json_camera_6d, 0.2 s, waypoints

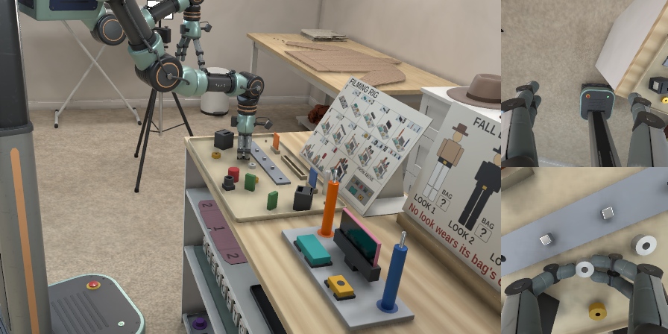R -23 -30 1621, -8 92 39, 0 39 -92, 18, tips 0 -20 129, 12 16 130, -12 15 130. L -213 -373 1826, -7 91 41, 60 37 -71, 126, tips 0 75 145, 12 -74 147, -12 -74 147. Base. Camera 643, 8 -91 -41
{"right": {"position": [-0.023, -0.030, 1.621], "rotation": [0.997, 0.071, 0.030, 0.000, 0.392, -0.920], "gripper": 0.018, "thumb": [0.000, -0.020, 0.129], "index": [0.012, 0.016, 0.130], "middle": [-0.012, 0.015, 0.130]}, "left": {"position": [-0.213, -0.373, 1.826], "rotation": [0.794, -0.196, 0.575, 0.603, 0.369, -0.707], "gripper": 0.126, "thumb": [0.000, 0.075, 0.145], "index": [0.012, -0.074, 0.147], "middle": [-0.012, -0.074, 0.147]}, "base": [0.000, 0.000, 0.000]}

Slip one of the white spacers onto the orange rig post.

{"right": {"position": [-0.022, -0.031, 1.620], "rotation": [0.997, 0.071, 0.031, 0.000, 0.392, -0.920], "gripper": 0.001, "thumb": [0.000, -0.014, 0.126], "index": [0.012, 0.012, 0.128], "middle": [-0.012, 0.012, 0.129]}, "left": {"position": [-0.213, -0.373, 1.826], "rotation": [0.794, -0.196, 0.575, 0.603, 0.370, -0.707], "gripper": 0.126, "thumb": [0.000, 0.075, 0.145], "index": [0.012, -0.074, 0.147], "middle": [-0.012, -0.074, 0.147]}, "base": [0.000, 0.000, 0.000]}
